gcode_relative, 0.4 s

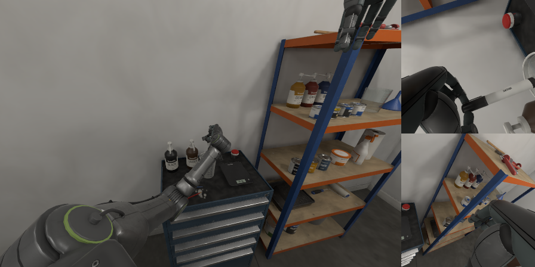R 708 45 763, 0 0 -100, 100 0 0, 114, tips 18 -13 147, 25 124 148, 5 125 149, -15 125 145, -33 123 122. L 795 539 299, 12 94 -32, -99 10 -10, 5, tips 21 -40 127, 21 -70 130, 7 -54 75, -12 -51 67, -26 -49 60. Camera 131 60 731, 70 55 -45, 62 -79 0

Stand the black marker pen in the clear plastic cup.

T2 G91 G1 X4.0 Y-0.3 Z-12.9 A-1.3 B-1.5 C0.6 S0.0
